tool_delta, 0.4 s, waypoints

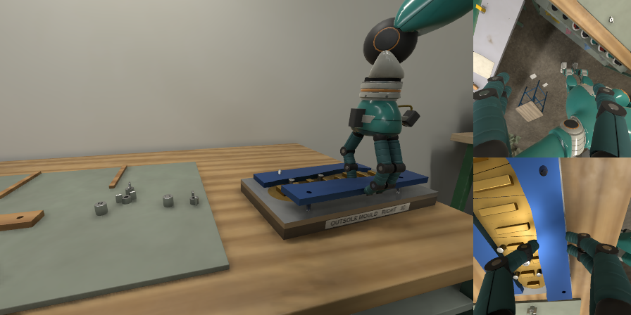R 238 160 400, -2 100 0, 22 1 -98, 39, tips 0 -28 145, 12 27 146, -12 29 147. L -387 -249 -177, 0 100 0, 70 0 72, 126, tips 0 75 145, 12 -74 147, -12 -74 147. Base. Head -46 16. Camera 1068, 0 28 96, 100 0 0

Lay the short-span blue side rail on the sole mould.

R500500509500500500485t500526491i500480494m500478494 L500500500500500500500 B500500500
